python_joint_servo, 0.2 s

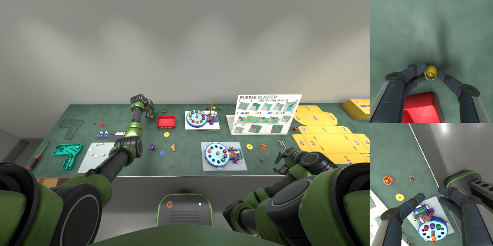R joints 58 -6 138 24 -98 152, 297 -482 915, 0 0 -100, -94 34 0, 26, tips 0 -22 146, 12 21 146, -12 21 147. L joints 7 38 52 19 -57 147, 740 275 777, -4 1 -100, 94 -34 -4, 18, tips 0 19 146, 12 -17 147, -12 -16 147. Torso joints 569. Base. Head 0 54. Camera 106 0 1565, 58 0 -81, 0 -100 0
right.servo_j([1.015, -0.099, 2.414, 0.417, -1.713, 2.660])
right.gripper.move(0.026)
right.move_thumb(0.000, -0.022, 0.146)
right.move_index(0.012, 0.021, 0.146)
right.move_middle(-0.012, 0.021, 0.147)
left.servo_j([0.126, 0.665, 0.913, 0.339, -0.998, 2.572])
left.gripper.move(0.018)
left.move_thumb(0.000, 0.019, 0.146)
left.move_index(0.012, -0.017, 0.147)
left.move_middle(-0.012, -0.016, 0.147)
torso.move(0.569)
base.move(0.000, 0.000, 0.000)
head.move(0.000, 0.950)

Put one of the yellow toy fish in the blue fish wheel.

right.move_thumb(0.000, -0.021, 0.146)
right.move_middle(-0.012, 0.021, 0.146)
left.gripper.move(0.003)
left.move_thumb(0.000, 0.013, 0.144)
left.move_index(0.012, -0.014, 0.146)
left.move_middle(-0.012, -0.011, 0.146)
